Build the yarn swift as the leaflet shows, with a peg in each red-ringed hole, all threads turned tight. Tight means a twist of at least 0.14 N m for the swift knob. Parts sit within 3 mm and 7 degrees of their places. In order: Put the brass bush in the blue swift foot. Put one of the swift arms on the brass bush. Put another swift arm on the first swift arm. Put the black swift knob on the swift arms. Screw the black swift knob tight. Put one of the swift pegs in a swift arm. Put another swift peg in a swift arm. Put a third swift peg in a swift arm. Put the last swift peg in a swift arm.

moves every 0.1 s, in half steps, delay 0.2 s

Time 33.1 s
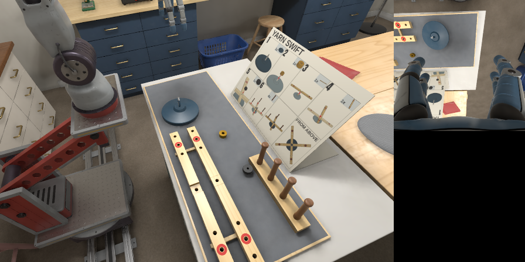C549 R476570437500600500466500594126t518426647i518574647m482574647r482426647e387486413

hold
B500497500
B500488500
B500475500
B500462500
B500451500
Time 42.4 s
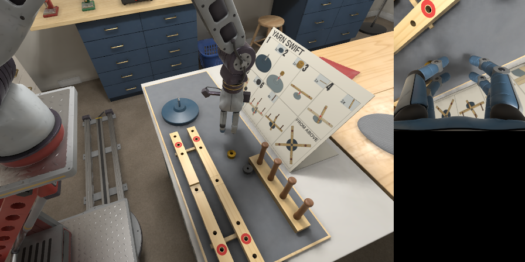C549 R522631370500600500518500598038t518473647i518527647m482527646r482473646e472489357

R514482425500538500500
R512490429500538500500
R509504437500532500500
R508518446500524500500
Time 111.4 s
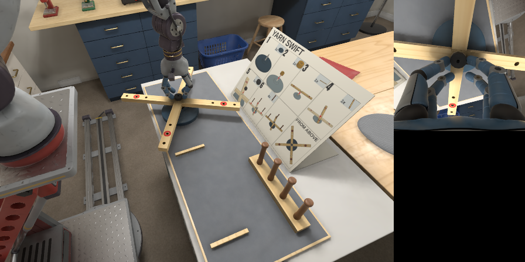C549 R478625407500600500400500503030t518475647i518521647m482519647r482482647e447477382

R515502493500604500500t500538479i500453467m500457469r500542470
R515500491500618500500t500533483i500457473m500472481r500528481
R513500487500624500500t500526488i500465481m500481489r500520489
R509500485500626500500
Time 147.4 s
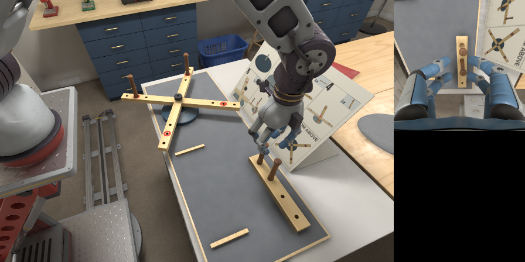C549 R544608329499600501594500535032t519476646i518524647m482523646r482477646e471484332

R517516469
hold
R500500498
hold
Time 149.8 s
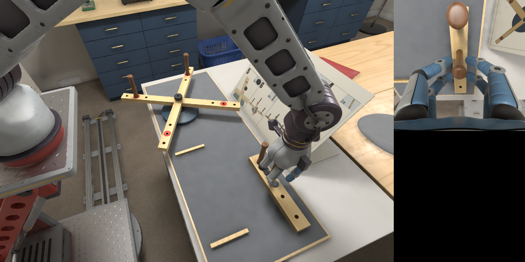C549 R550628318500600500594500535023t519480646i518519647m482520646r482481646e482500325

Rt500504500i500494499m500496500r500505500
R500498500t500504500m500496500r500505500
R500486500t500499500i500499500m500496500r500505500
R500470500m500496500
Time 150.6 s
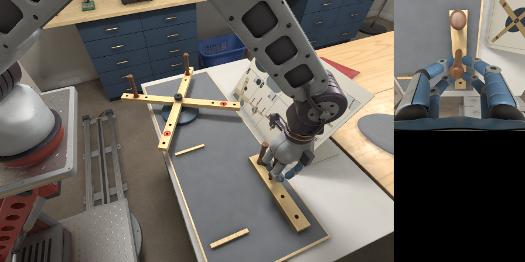C549 R549622319500600500594500535012t519484646i518512647m482511646r482491646e480497325

R415464535t500516493i500476488m500484492
R402478540r500516492
R396490544
R396490544
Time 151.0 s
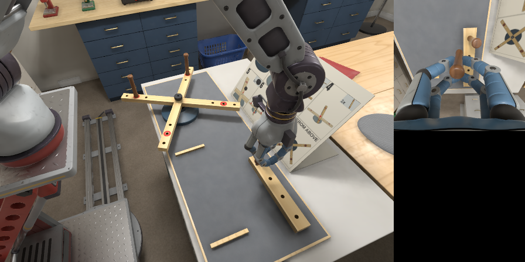C549 R536612324500600500594500535009t519487646i518511646m482507644r482496643e471484328

R396490546
R396490544
R396490544
R396490544
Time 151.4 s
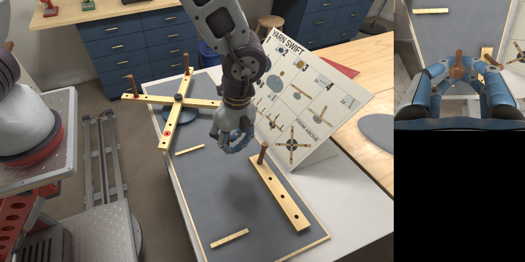C549 R515610334500600500594500535009t519487646i518511646m482507644r482496644e460472333

R396490546
R396490544
R402492542
R409494539
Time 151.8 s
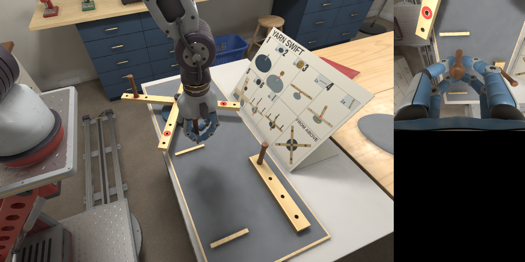C549 R494608343500600500594500535009t519487646i518511646m482507644r482496644e449464338

R423500534
R438504525
R465504515
hold
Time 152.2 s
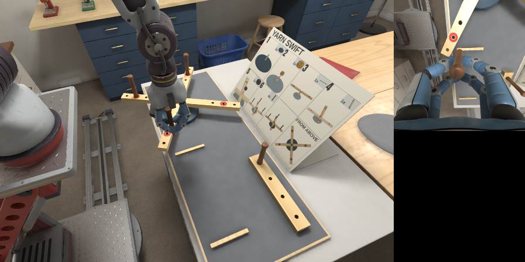C549 R477608350500600500594500535009t519487646i518511646m482507644r482496644e440458343

R498500502
hold
hold
hold
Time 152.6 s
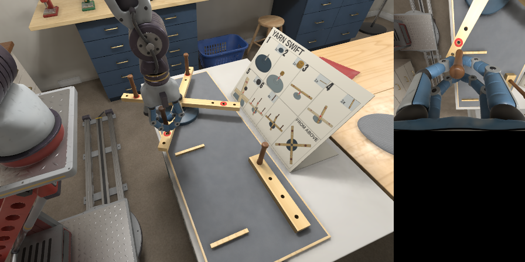C549 R474608352500600500594500535009t519487646i518511646m482507644r482496644e438458344

hold
R493512513
R488522525
R488522525
R493512513
R496508506
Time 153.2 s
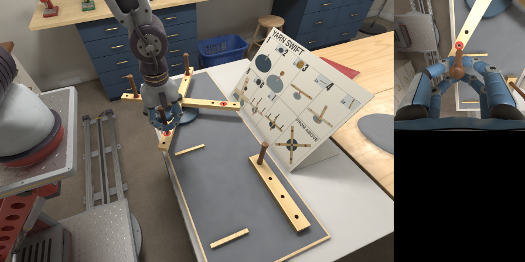C549 R472610354500600500594500535009t519487646i518511646m482507644r482496644e440459346

R500510502
R500516500
R502518500
R500518500
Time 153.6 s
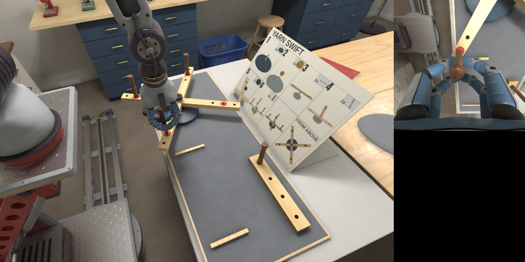C549 R471613356500600500594500535009t519487646i518511646m482507644r482496644e442460348

R500516500
R500512500
R500510500
hold
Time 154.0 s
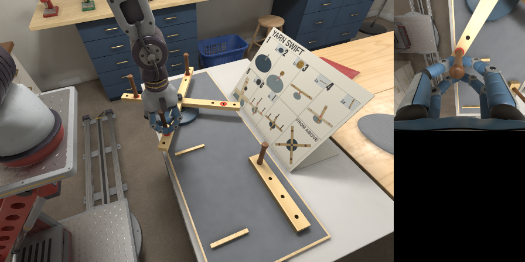C549 R472616356500600500594500535009t519487646i518511646m482507644r482496644e446463349

hold
hold
hold
hold
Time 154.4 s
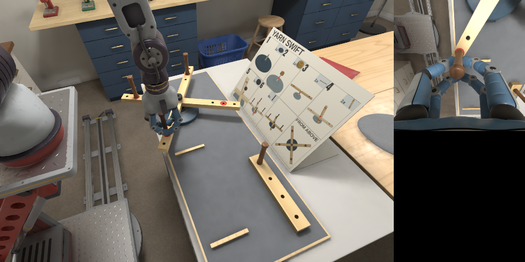C549 R472617356500600500594500535009t519487646i518511646m482507644r482496644e447464350

hold
hold
R500498500t500512495i500484493m500488495r500511495
Rt500503499i500495499m500497499r500503499
R500498500t500499500i500501500m500501500r500499500
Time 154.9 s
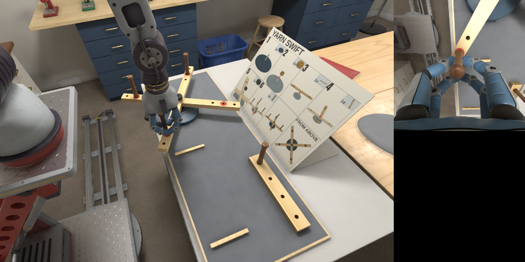C549 R472617356500600500594500535009t519487646i518511646m482507644r482496644e447463350

hold
Rt500499499i500500499
R500496500t500499500i500500499m500501500r500499500
R500474500t500497500i500503500m500503500r500497500
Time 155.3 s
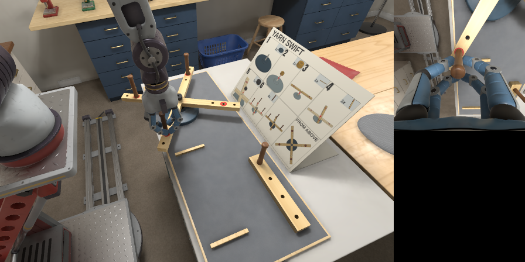C549 R472617356500600500594500535013t519485647i518513647m482509645r482494644e446463349

R502450498t500493500i500508500m500508501r500489501
R514430495t500491500i500510500m500512501r500485501
R533428489t500494500m500511502r500486502
R564448479t500498500m500508501
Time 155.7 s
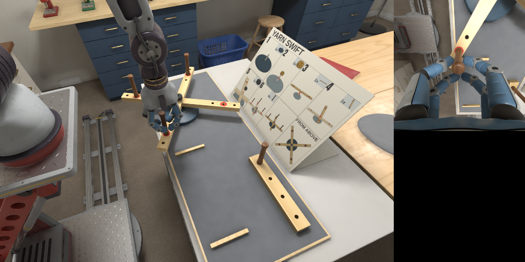C549 R472612356500600500594500535019t519481646i518516646m482512645r482491645e441460348

R591476471r500495501
R605500468
R607508466
R607514466
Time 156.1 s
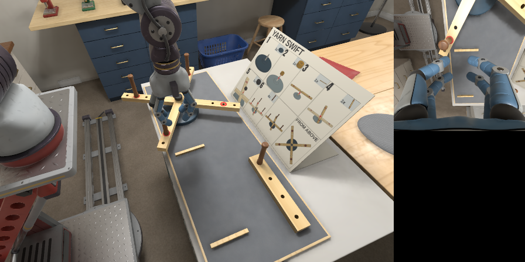C549 R483602352500600500594500535032t519475646i518524646m482523646r482478646e437457343

R609514467
R607514466
R607514466
R607514466
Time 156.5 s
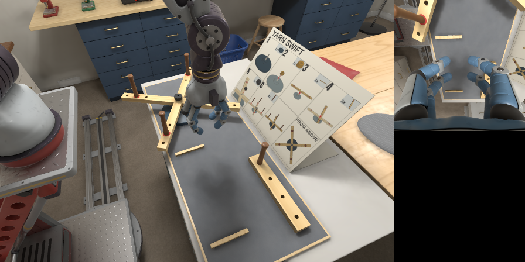C549 R505604345499600500594501535032t519476646i518524646m482524646r482476646e450464340

R607514468
R603514470
R593516471
R576520476
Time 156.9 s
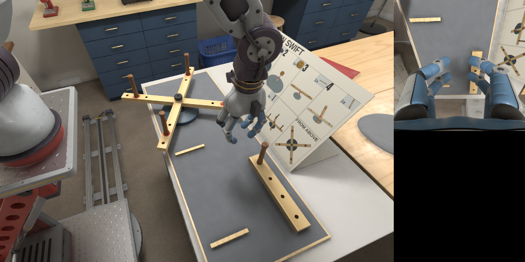C549 R526606338499600500594501535032t519476646i518524646m482524646r482476646e462474336

R560524481
R535516489
hold
R500500502
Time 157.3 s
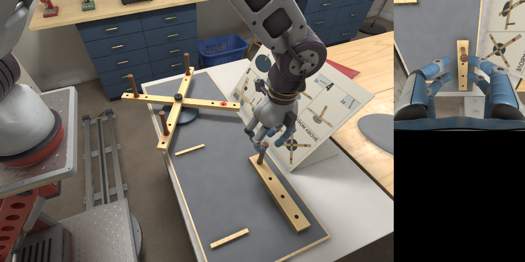C549 R542610333499600500594501535032t519476646i518524646m482524646r482476646e472485334

hold
hold
hold
hold
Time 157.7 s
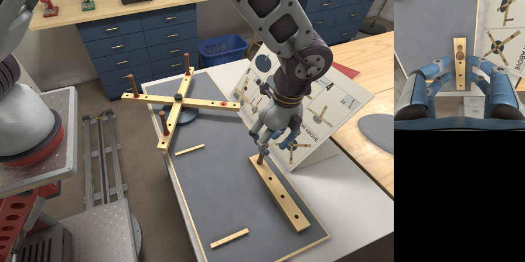C549 R544611333500600500594500535032t519476646i518524646m482524646r482476646e473486334

R502522500
R504546500
R504564500
R500564500
R500558500
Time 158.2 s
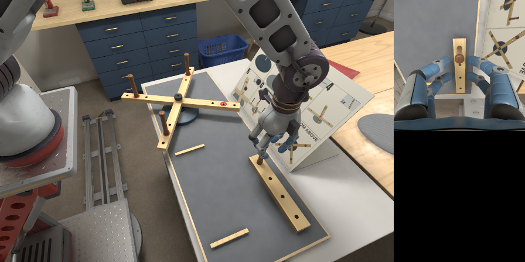C549 R544617333500600500594500535032t519476646i518524646m482524646r482476646e475489334

R500548500
R500528500
hold
hold
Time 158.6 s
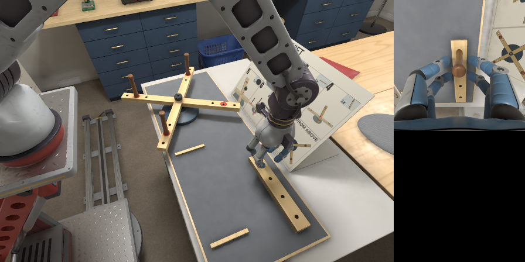C549 R544628333500600500594500535032t519476646i518524646m482524646r482476646e480496334

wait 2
Rt500503500i500497500m500497500r500503500
R500502500t500505500i500496500m500496500r500505500
Ri500496500m500496500
Rt500505500i500496500m500496500r500505500
Rt500505500i500496500m500496500r500505500
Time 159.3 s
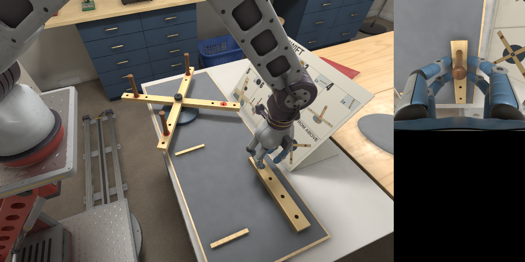C549 R544629333500600500594500535028t519478646i518522646m482522646r482478646e480496334

Rt500505500i500496500m500496500r500505500
Rt500505500i500496500m500496500r500505500
R500498500t500505500i500496500m500496500r500505500
R500488500t500505500i500496500m500496500r500505500
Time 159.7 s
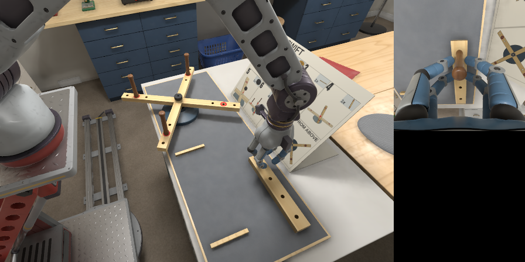C549 R544629333500600500594500535017t519484646i518517646m482517646r482484646e480496334

R500472500t500499500i500501500m500496500
R500454504t500502499i500498499m500499499r500501499
R495444510t500508497i500489496m500492497r500508496
R487440531t500514494i500480492m500484493r500516492
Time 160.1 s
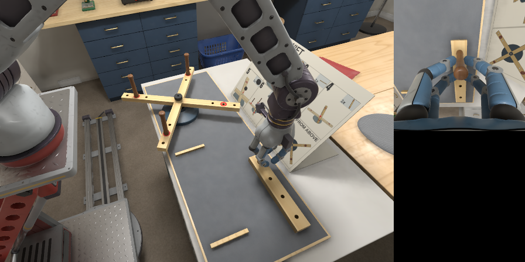C549 R544626333500600500594500535013t519487647i518516647m482512646r482490647e479495334

R476444554t500516492i500476489m500481490r500520490
R468458578m500484492r500516492
R461474591t500516493i500476489
R458484599
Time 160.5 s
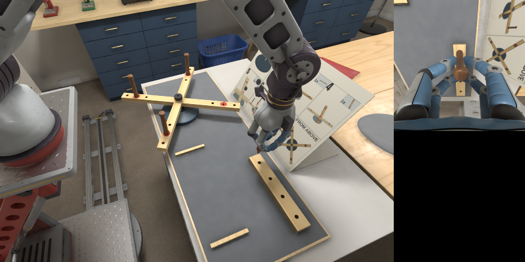C549 R542615339500600500594500535009t519489646i518514646m482507644r482496644e473487337

R458484601
R458486601
R458486601
R460488595
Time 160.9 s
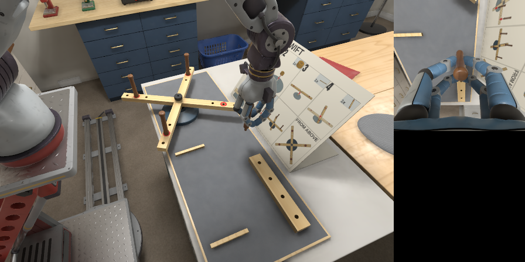C549 R534610358500600500594500535009t519489646i518514646m482507644r482496643e468481347

R463490587
R468496576
R473500560
R485502535
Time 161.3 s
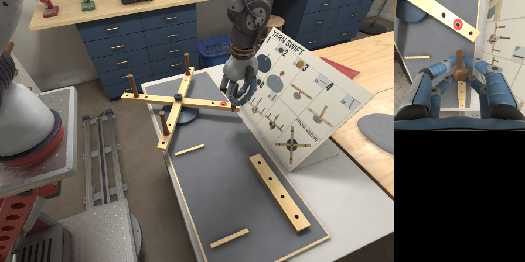C549 R526608377500600500594500535009t519489646i518514646m482507644r482496643e462478357

hold
hold
hold
hold
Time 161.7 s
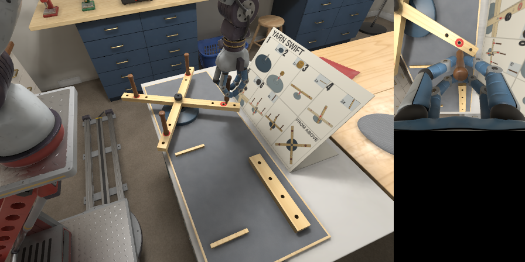C549 R523608385500600500594500535009t519489646i518514646m482507644r482496643e460478362

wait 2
R495514516
R488524529
R488524529
R493512513
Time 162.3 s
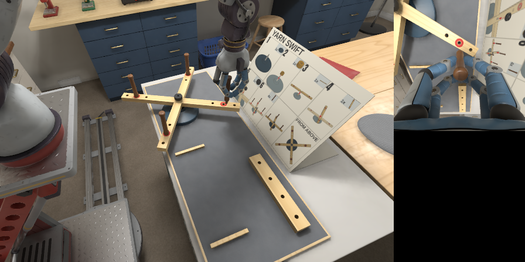C549 R523609386500600500594500535009t519489646i518514646m482507644r482496643e461478362

R498510506
R500512502
R500516500
R500518500
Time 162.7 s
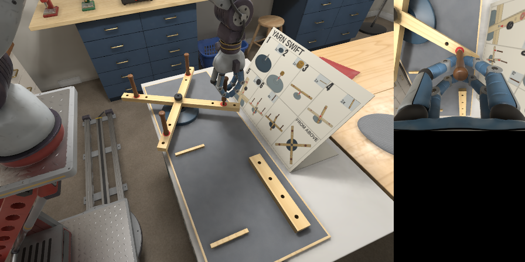C549 R521612390500600500594500535009t519489646i518514646m482507644r482496643e461480365

R500518500
R500516500
R500512500
R500508500
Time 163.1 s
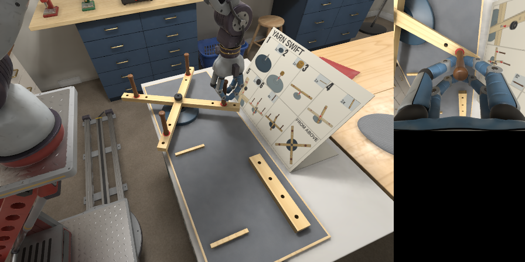C549 R521616390500600500594500535009t519489646i518514646m482507644r482496643e463482366

R500504500
hold
hold
Rt500512494i500482492m500488494r500512494
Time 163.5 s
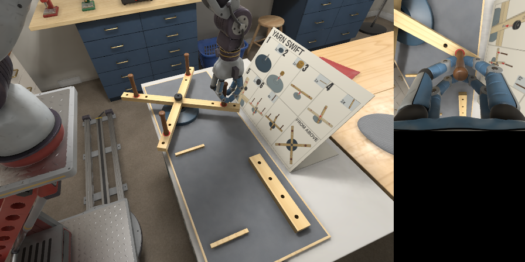C549 R521618390500600500594500535009t519489646i518514646m482507644r482496643e464483366

R500498500t500504498i500494498m500496498r500504498
Rt500499500i500501500m500501500r500499500
R500498500
Rr500499500
R500496500t500499500i500500499m500501500
R500476500t500497500i500502500m500502500r500498500
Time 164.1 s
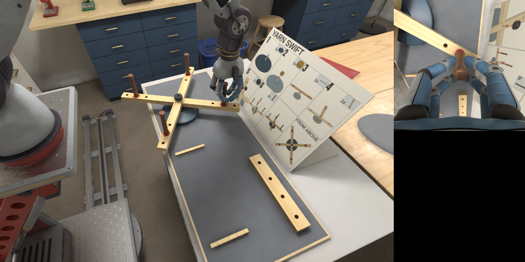C549 R521617390500600500594500535013t519488647i518516647m482508644r482494644e464483366

R500450500t500492500i500507500m500507501r500491501
R500424500t500490500i500510500m500512502r500486502
R500412500t500489500i500511500m500515502r500483502
R500404500t500490500i500511500m500515501r500484501
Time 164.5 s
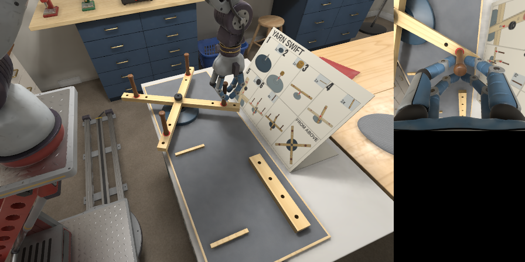C549 R521613390500600500594500535019t519484647i518519646m482511645r482491644e461480365

R500406500t500490500i500510500m500513501r500486501
R502418500i500506500m500509500
R500434500i500502500
R500462500
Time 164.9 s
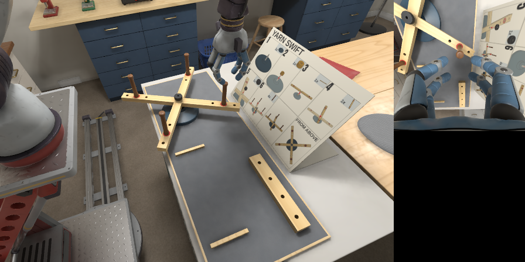C549 R521594390500600500594500535045t519470647i518532647m482528646r482472646e453471361

Ri500499500
Rr500499500
hold
hold
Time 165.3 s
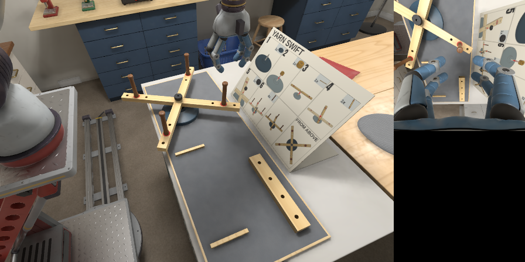C549 R521585390500600500594500535051t519467647i518534646m482533646r482468647e449468360

R500500500
hold
hold
hold
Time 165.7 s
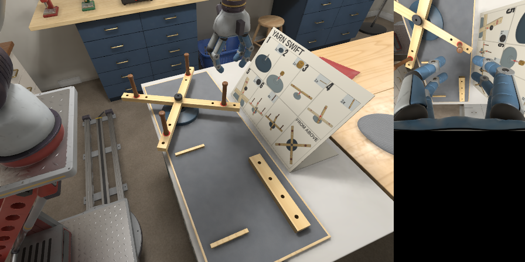C549 R521585390500600500594500535051t519467647i518533646m482533646r482467647e450468360

hold
hold
hold
hold
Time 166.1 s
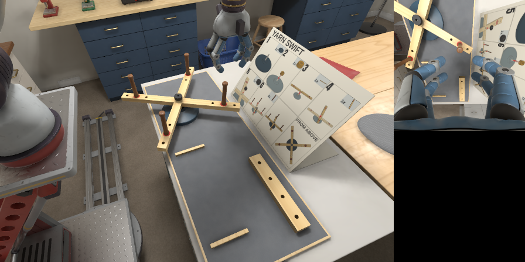C549 R521585390500600500594500535051t519467647i518533646m482533646r482467647e449468360

done
